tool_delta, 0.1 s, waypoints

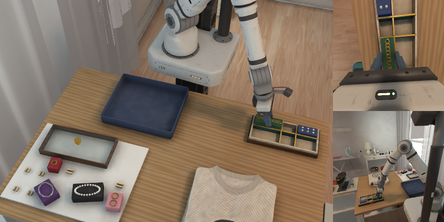R 391 1196 1011, 29 95 -11, -30 -1 -95, 37. Base. Camera 1248, 0 75 66, 100 0 0

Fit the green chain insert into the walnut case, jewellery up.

R498500506500500500495 B500500500
